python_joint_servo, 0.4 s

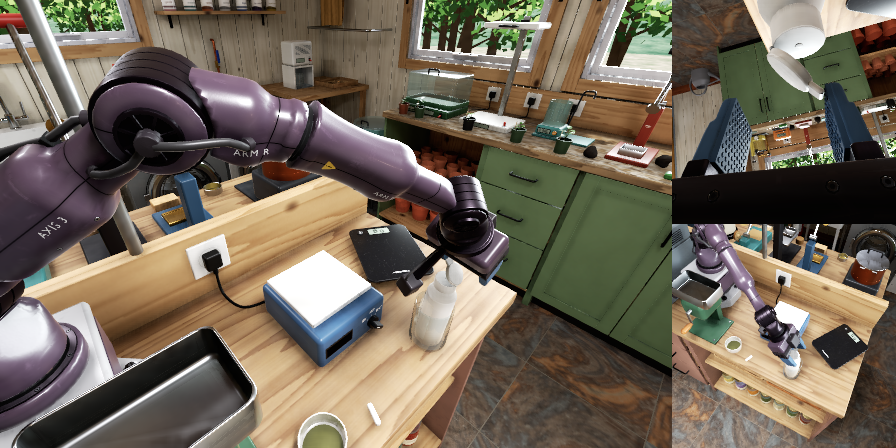R joints 41 51 16 70 18 34 -44, 548 -262 216, 58 7 -81, 1 100 9, 60. Camera 129 -414 546, 56 62 -55, 74 -67 0
arm.servo_j([0.709, 0.884, 0.271, 1.216, 0.320, 0.595, -0.768])
arm.gripper.move(0.060)

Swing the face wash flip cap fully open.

arm.servo_j([0.704, 0.902, 0.227, 1.156, 0.272, 0.592, -0.783])
